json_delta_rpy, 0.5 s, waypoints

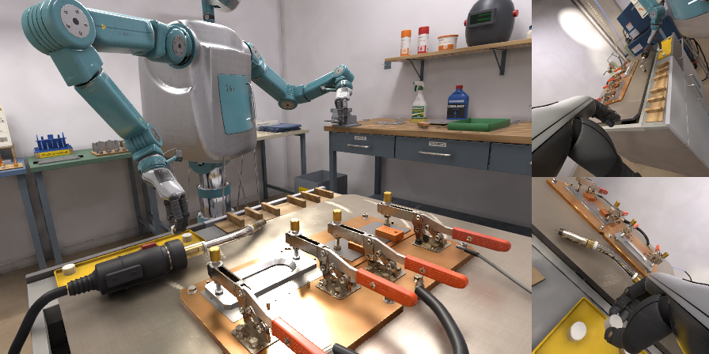R 176 -435 835, 0 -1 -100, 87 -49 1, 16, tips 15 31 124, 25 61 126, 7 63 125. L 424 285 1004, 4 -17 -98, -24 96 -18, 96, tips 15 12 123, 21 -106 124, 4 -106 125. Base. Camera 670 -1003 1119, -40 88 -24, 92 40 -6

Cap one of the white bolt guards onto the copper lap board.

{"right": {"position": {"x": 165.4, "y": 89.9, "z": 36.0}, "rotation": {"roll": 0.5, "pitch": 0.2, "yaw": 0.0}, "grip": 0.01, "thumb": {"thumb_x": 0.9, "thumb_y": 11.0, "thumb_z": -3.2}, "index": {"index_x": -1.6, "index_y": -6.1, "index_z": -1.9}, "middle": {"middle_x": -0.2, "middle_y": -4.9, "middle_z": -1.9}}, "left": {"position": {"x": 0.4, "y": -0.2, "z": 0.2}}}
